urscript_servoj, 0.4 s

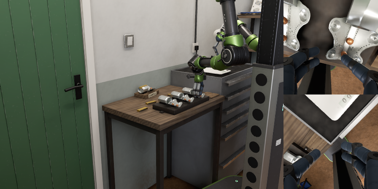R joints 7 -7 132 37 -103 131, 406 -197 285, 0 0 -100, -52 -85 0, 39, tips 0 -29 145, 12 28 146, -12 28 146. L joints -12 -25 108 38 -61 113, 315 107 59, 2 -3 -100, 40 -91 4, 40, tips 0 29 146, 12 -29 146, -12 -29 147. Torso joints 825. Base. Camera -890 1354 558, 80 -53 -28, -56 -83 -2
servoj([0.1255, -0.1210, 2.3104, 0.6476, -1.8010, 2.2778]) # right
rq_move(176) # right
set_thumb([0.000, -0.029, 0.145]) # right
set_index([0.012, 0.028, 0.146]) # right
set_middle([-0.012, 0.028, 0.146]) # right
servoj([-0.2049, -0.4430, 1.8809, 0.6719, -1.0627, 1.9649]) # left
rq_move(173) # left
set_thumb([0.000, 0.029, 0.146]) # left
set_index([0.012, -0.029, 0.146]) # left
set_middle([-0.012, -0.029, 0.147]) # left
set_torso([0.825])
set_base([0.000, 0.000, 0.0000])

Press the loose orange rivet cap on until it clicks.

servoj([0.1254, -0.1205, 2.3131, 0.6479, -1.8033, 2.2796]) # right
set_index([0.012, 0.027, 0.147]) # right
set_middle([-0.012, 0.027, 0.146]) # right
servoj([-0.2310, -0.4455, 1.9386, 0.6105, -1.1102, 2.0465]) # left
rq_move(159) # left
set_thumb([0.000, 0.033, 0.147]) # left
set_base([0.000, 0.000, -0.0004])
